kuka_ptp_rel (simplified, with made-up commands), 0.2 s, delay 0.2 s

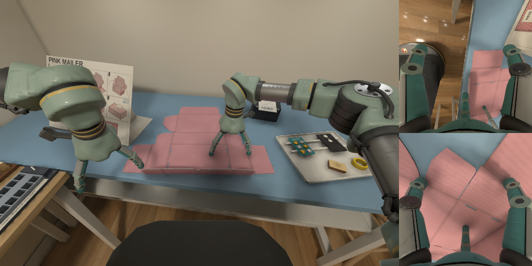R joints 97 22 -103 81 -111 96 26, 561 -114 13, -1 0 -100, -100 -3 1, 142, tips 0 -82 146, 70 41 147, -70 41 147. L joints 128 46 -115 135 -114 101 83, 385 244 125, 20 19 -96, 82 50 27, 142, tips 0 82 147, 71 -41 147, -71 -41 146. Torso joints 214. Base. Head 0 41. Camera 105 1 477, 75 0 -66, 0 -100 0

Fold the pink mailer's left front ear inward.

R: PTP_REL {A1 0.01, A2 0.02, A3 0.01, A4 0.05, A5 -0.01, A6 0.00, A7 0.03}
L: PTP_REL {A1 -4.92, A2 -0.95, A3 -1.56, A4 -1.15, A5 -4.67, A6 -2.25, A7 2.43}
